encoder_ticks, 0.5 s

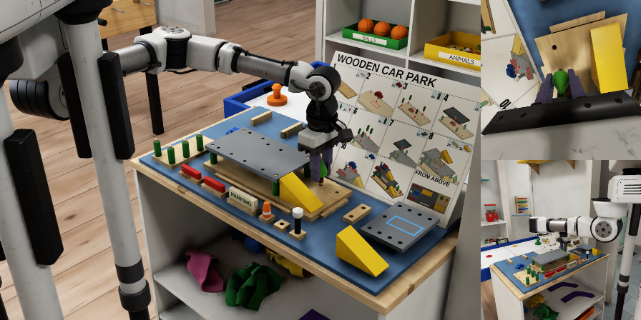R joints 16 85 98 90 -85 -82 20, 511 -485 60, 0 -1 -100, -81 59 -1, 28. Torso joints 669. Base. Camera -668 -538 757, 85 18 -49, 18 -98 -4
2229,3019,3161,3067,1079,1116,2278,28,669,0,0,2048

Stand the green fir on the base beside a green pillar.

2230,3009,3168,3061,1089,1124,2279,0,669,0,0,2048
